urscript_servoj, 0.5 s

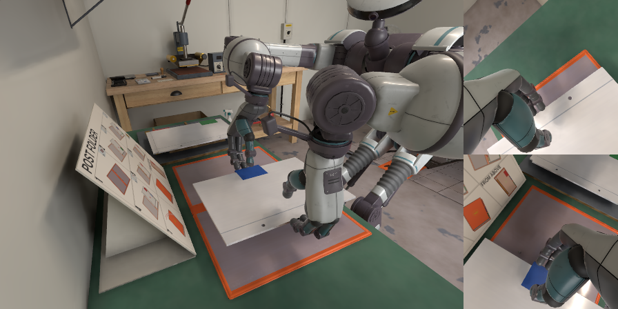R joints 133 21 -94 97 -96 87 -11, 773 102 97, 20 57 -80, 10 -82 -56, 40, tips 21 28 153, 30 87 154, 6 89 154. L joints 127 58 -86 92 96 -95 118, 772 323 95, -10 -66 -75, -6 -74 67, 40, tips 21 -28 153, 30 -88 155, 6 -88 155. Torso joints 287. Base. Camera 1053 633 434, -37 -81 -46, -90 44 -5
servoj([2.3269, 0.3602, -1.6478, 1.6922, -1.6767, 1.5138, -0.1959]) # right
rq_move(169) # right
set_thumb([0.021, 0.028, 0.153]) # right
set_index([0.030, 0.087, 0.154]) # right
set_middle([0.006, 0.089, 0.154]) # right
servoj([2.2114, 1.0148, -1.4984, 1.6012, 1.6722, -1.6503, 2.0580]) # left
rq_move(169) # left
set_thumb([0.021, -0.028, 0.153]) # left
set_index([0.030, -0.088, 0.155]) # left
set_middle([0.006, -0.088, 0.155]) # left
set_torso([0.287])
set_base([0.000, 0.000, 0.0000])

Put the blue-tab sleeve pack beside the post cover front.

servoj([2.2971, 0.2176, -1.6640, 1.5754, -1.6984, 1.4700, -0.1607]) # right
rq_move(201) # right
set_index([0.030, 0.086, 0.154]) # right
set_middle([0.006, 0.071, 0.149]) # right
servoj([2.1923, 1.0602, -1.5237, 1.5217, 1.6672, -1.6157, 1.9193]) # left
rq_move(202) # left
set_index([0.029, -0.073, 0.151]) # left
set_middle([0.006, -0.085, 0.154]) # left
set_base([0.000, 0.000, 0.0003])
